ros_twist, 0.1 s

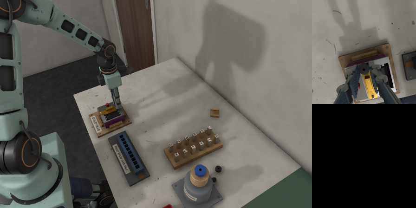R 347 310 86, -2 0 -100, 8 -100 -1, 23. Base. Camera 275 -428 779, 23 66 -71, 92 -39 -6

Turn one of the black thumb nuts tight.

twist: {linear: {x: 0.000, y: 0.001, z: -0.005}, angular: {x: 0.00, y: 0.02, z: -2.09}}
gripper: {position: 0.013}
cmd_vel: {linear: {x: 0.000, y: 0.000}, angular: {z: 0.00}}
